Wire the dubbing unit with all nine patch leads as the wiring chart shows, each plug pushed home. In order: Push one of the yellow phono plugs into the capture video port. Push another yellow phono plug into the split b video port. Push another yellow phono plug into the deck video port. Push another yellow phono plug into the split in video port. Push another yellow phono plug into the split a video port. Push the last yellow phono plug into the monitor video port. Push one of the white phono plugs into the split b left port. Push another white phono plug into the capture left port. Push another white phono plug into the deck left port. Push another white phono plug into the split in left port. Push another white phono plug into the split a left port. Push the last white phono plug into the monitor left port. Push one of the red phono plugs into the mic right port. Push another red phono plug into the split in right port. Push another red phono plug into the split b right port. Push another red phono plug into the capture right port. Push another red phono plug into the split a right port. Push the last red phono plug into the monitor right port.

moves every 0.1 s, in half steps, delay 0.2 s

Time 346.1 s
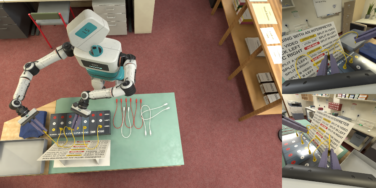C568 R342831317562550440430500428011e302807432 L389831321462550422410500544011e485771373

R505554518 L495554518
R504536507 L499534506
R501518502 L500520500
R498508501 L500508500
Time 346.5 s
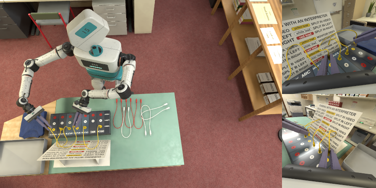C568 R344842322563550440431500428011e300811438 L387842326463550422410500543011e481778371

hold
hold
hold
hold
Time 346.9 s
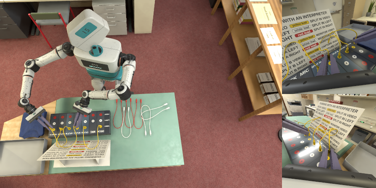C568 R343844322563550440431500428011e300812438 L387844326463550422410500543011e480779371

hold
hold
L501500502
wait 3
R502504499499500498500 L500504500
R502508499 L499508503502500499500
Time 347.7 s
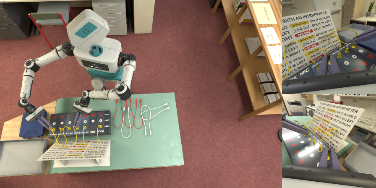C568 R343844322563550440431500428011e300812438 L388844327463550422410500543011e480778371

R502514499499500498500 L499514503e496500501
R503516501499500498500 L498518501e493504500
R501518502 L498518501
R500516500 L500518500
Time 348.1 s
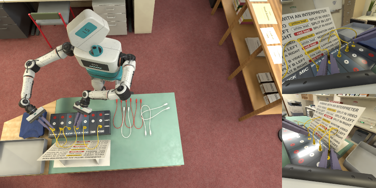C568 R344847322563548439431500428011e300814438 L387846327463550422410500543011e479779371

R499518498 L502518499
R500524500e502502499 L501524502
R502532499 L499532503
R502536499 L498534501
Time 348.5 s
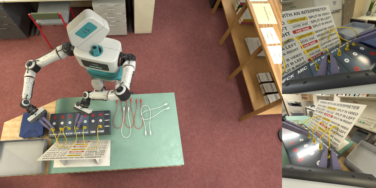C568 R344850322563547439431500428011e300815438 L387850327463549421410500543011e479782370

R502538499 L500536500
R502538499 L500536500
R502524499 L501524502
R502516499 L501516502
